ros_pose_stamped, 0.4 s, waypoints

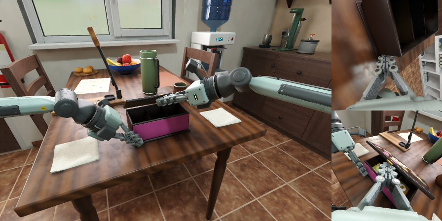R 581 225 145, 8 90 -42, 100 -9 0, 0. L 496 280 24, 53 -38 -76, 49 -60 64, 0. Camera 151 34 369, 81 34 -48, 38 -92 0
right_pose: {position: {x: 0.5807, y: 0.2249, z: 0.1453}, orientation: {x: -0.621, y: -0.570, z: -0.397, w: 0.362}}
right_gripper: {position: 0.0000}
left_pose: {position: {x: 0.4961, y: 0.2796, z: 0.0243}, orientation: {x: 0.873, y: 0.342, z: 0.192, w: 0.290}}
left_gripper: {position: 0.0000}

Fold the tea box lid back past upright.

right_pose: {position: {x: 0.6172, y: 0.2607, z: 0.1826}, orientation: {x: -0.623, y: -0.567, z: -0.398, w: 0.362}}
right_gripper: {position: 0.0004}
left_pose: {position: {x: 0.4960, y: 0.2798, z: 0.0185}, orientation: {x: 0.876, y: 0.343, z: 0.180, w: 0.287}}
